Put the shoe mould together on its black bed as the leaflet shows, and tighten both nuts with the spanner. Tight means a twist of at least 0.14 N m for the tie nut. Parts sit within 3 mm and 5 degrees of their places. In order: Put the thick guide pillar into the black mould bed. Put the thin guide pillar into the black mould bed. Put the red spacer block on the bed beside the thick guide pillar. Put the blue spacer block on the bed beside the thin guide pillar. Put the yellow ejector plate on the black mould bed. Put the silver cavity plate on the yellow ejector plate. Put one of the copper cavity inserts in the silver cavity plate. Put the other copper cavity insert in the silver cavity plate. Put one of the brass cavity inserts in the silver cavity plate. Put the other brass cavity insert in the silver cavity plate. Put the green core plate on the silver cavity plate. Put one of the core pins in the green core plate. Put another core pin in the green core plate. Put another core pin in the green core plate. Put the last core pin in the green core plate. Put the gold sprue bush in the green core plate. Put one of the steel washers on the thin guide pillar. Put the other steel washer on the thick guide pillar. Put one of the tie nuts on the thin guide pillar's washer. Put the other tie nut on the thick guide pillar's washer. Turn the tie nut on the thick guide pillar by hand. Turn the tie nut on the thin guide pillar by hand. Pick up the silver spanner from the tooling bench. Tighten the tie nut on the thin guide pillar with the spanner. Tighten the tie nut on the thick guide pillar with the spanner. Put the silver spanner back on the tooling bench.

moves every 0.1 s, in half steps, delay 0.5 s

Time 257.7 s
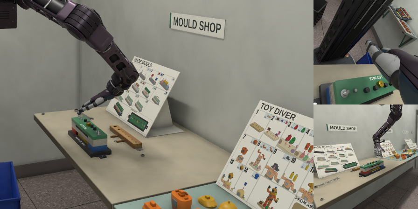C516 R448618611497600499404498527007t548580568i517599599m503601603r486605594l467595579e440531572

Rt496498498i500498500m500499495r500499495l501500494
R501504510500506500500t498498498i500499500m500500496r500500496
R509514524500516500500i500499500
R516526543500530500500
R522534559500542497500
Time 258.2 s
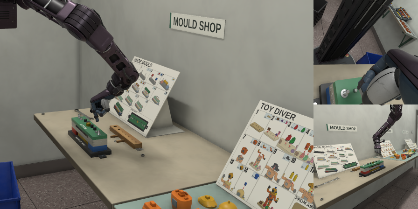C516 R448618611497600499404498527000t520539570i514542605m505537566r492534560l481533552e440531572

R527542573500550497500
R531550583500558497500
R533554587500560497500
R533554587500560497500
R527554573500552497500
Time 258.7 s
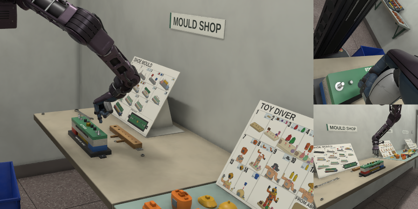C516 R451623619497600499411498546000t518537568i514540605m505537562r492534556l481533550e440536576

R520554550502536496500
R509542527500520497500
R502520511
hold
hold
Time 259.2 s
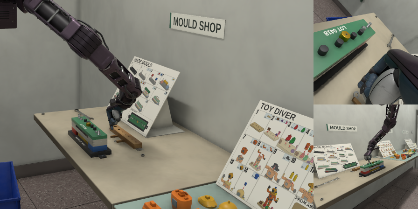C516 R460639641498600500447499585000t518537568i514540605m505537562r492534556l481533550e439550590

hold
R499512501500498497500
R499524501
R497528503
R497522503
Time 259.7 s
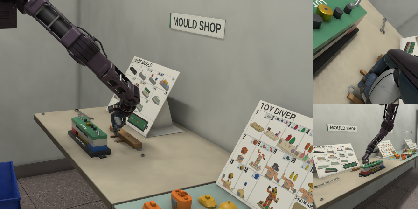C516 R461643643499600500452499588000t518537568i514540605m505537562r492534556l481533550e437554595

R499514501
R497508500
R499506499
R497506497
R492506494
